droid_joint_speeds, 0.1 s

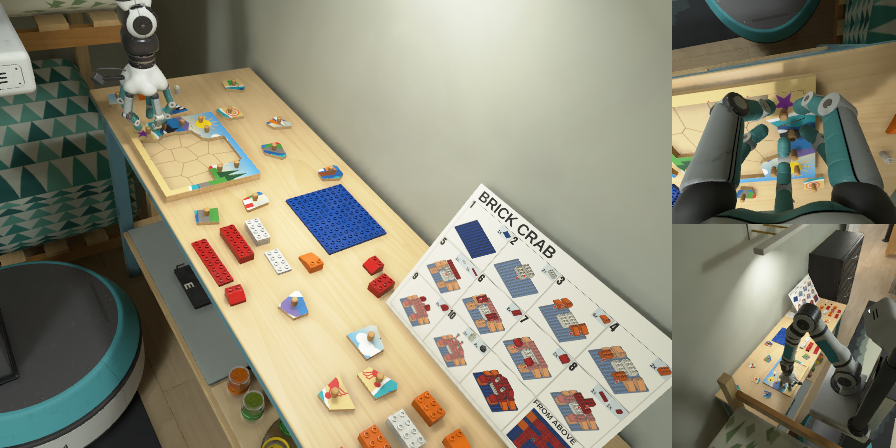R joints -3 32 137 7 10 -30, 411 41 61, 0 0 -100, 89 45 0, 44, tips 0 -30 147, 30 -10 146, 17 24 147, -18 24 147, -28 -9 147. Torso joints 715. Base. Camera 71 -1067 792, 51 55 -67, 81 -56 16

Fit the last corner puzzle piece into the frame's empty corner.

[0.04, -0.18, -0.29, -0.08, 0.46, 0.82, 0.70, 0.000, 0.000, 0.000, 0.000, 0.000, 0.000, 0.000, 0.000, 0.000, 0.000, 0.000, 0.000, 0.000, 0.000, 0.000, 0.000, 0.000, 0.000, 0.00]
